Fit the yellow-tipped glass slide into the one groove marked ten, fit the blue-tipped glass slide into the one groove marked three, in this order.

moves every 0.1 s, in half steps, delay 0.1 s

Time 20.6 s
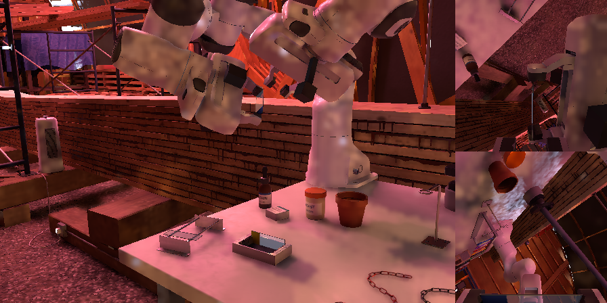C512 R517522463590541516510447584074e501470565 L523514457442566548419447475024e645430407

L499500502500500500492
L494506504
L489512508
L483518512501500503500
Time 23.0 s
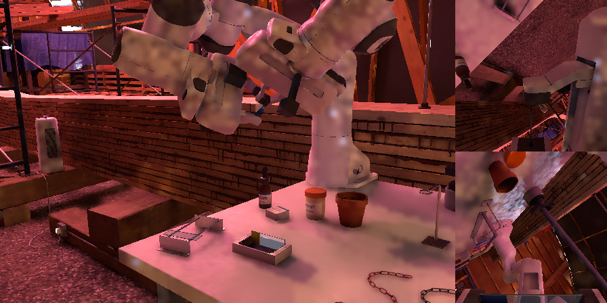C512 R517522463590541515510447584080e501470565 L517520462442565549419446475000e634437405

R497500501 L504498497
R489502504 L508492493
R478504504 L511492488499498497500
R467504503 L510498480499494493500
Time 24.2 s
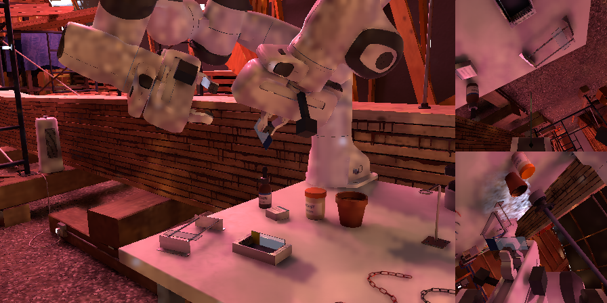C512 R493519457590541515510447584080e497477550 L517536449455585528416471454000e633438417

L493554474494476477500
L492554471495476475500
L492554471493478474500
L493554474492478476500
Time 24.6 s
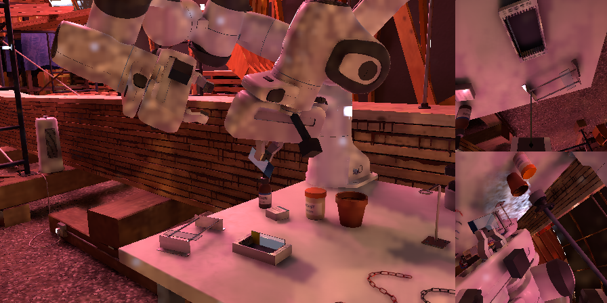C512 R492519456590541515510447584080e497477550 L515548443469593517421484441000e627443421

L493554474492478476500
L492554471493478474500
L492554476494478477500
L495558479495482479500
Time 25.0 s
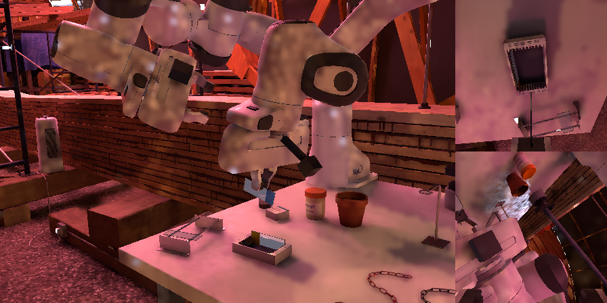C512 R492519456590542515510447584080e497477550 L513562437488599507432497427000e620451424

L497558485497486485500e470542514
L498556490497492492500
L500544500
L500530500
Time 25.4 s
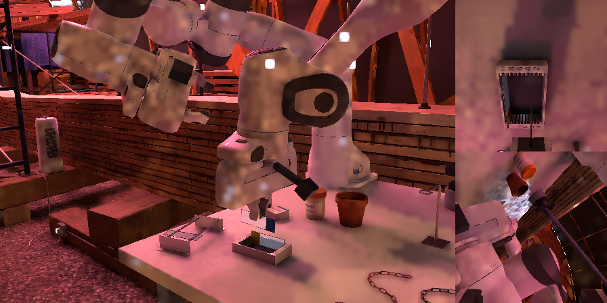C512 R492519456590542515510447584080e497477550 L512573435495600504437500423000e614459426

L498514499
hold
L500500500
hold
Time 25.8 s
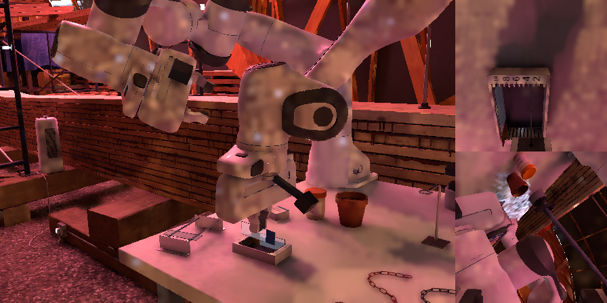C512 R492519456590542515510447584080e497477550 L512575434495600504436500423000e613460426

hold
L500508500
L500514500
L500516500
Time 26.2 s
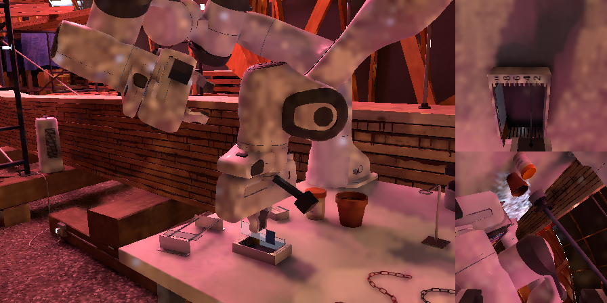C512 R492519456590541515510447584080e497477550 L512577435495600504436500423000e613461426

L498508499
L501506498
L504506497
L503508499497498496500
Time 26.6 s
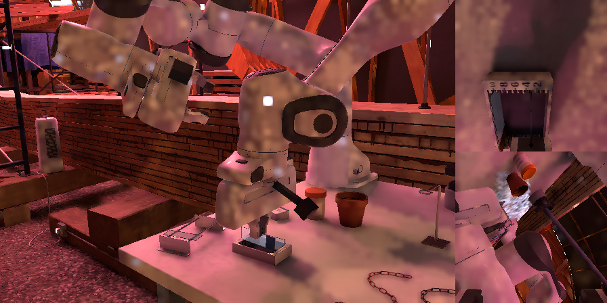C512 R492519456590542515510447584080e497477550 L513579434495600504436500423000e612462426

L500508500495498493500
L499510502493500492500
L497512501
L499514502497502496500
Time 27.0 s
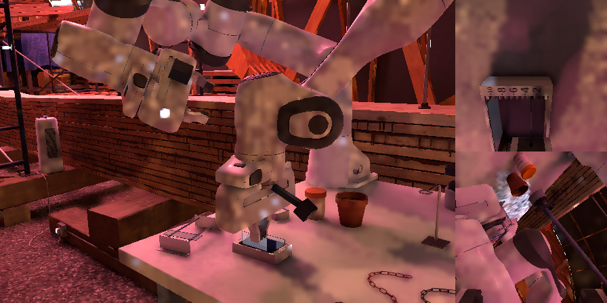C512 R492519456590542515510447584080e497477550 L512581434499600501437500422000e611465428

L500512500
L499506502500500500500
hold
hold
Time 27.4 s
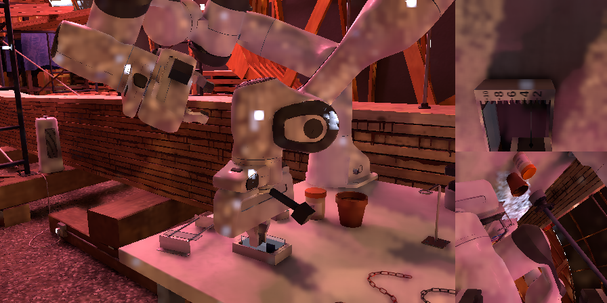C512 R492519456590542515510447584080e497477550 L512582435500600500437500423000e610466428

L501502498500500500516
hold
hold
hold
hold
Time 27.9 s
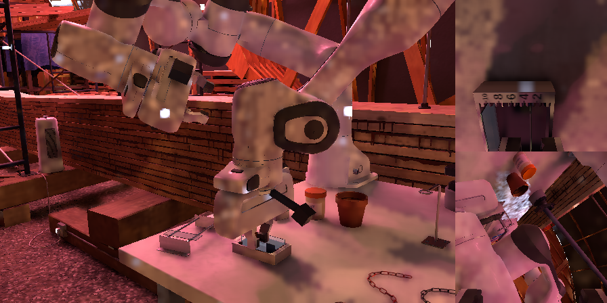C512 R492519456590541515510447584080e497477550 L512583434500600500437500423016e610466428

L499492502
L502482501
L500466500
L500450500500500500540
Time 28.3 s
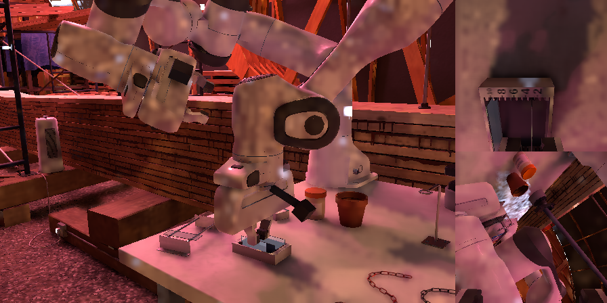C512 R492519456590541515510447584080e497477550 L512579435500600500437500423016e612464428

L500432500500500500540
L500418500500500500540
L498408499501500498540
L500410500499500497540e530462499
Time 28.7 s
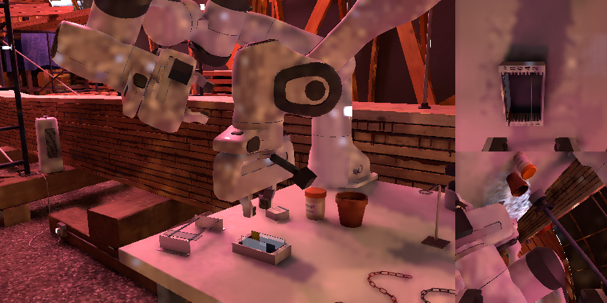C512 R492519456590541515510447584080e497477550 L512559435500600500437500423059e617455426

L501428498498500499527
L499452502
L499476497
hold
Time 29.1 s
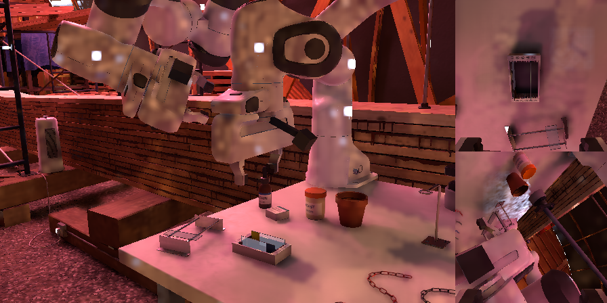C512 R492519456590541515510447584080e497477550 L512550434500600500437500423080e621450426

hold
hold
hold
hold
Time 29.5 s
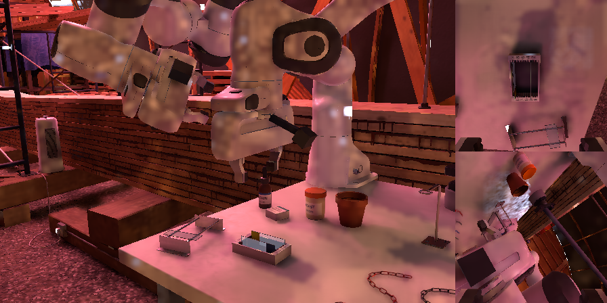C512 R492519456590541515510447584080e497477550 L512550434500600500437500423080e621450426

hold
hold
hold
hold
